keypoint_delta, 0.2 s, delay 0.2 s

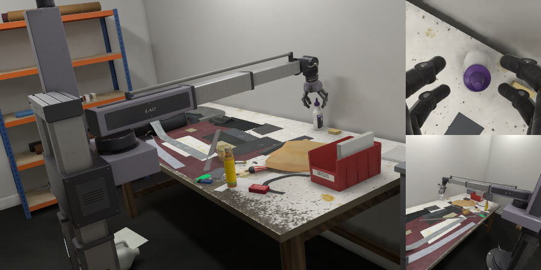R 533 527 2100, 16 94 29, 87 0 -49, 58, tips 19 -37 146, 18 37 147, -18 37 147, -18 -37 146. Camera 667, -4 28 96, 99 14 0

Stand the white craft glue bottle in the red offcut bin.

R500546499501500502501500501t500501500i500500500m500500500r500500500
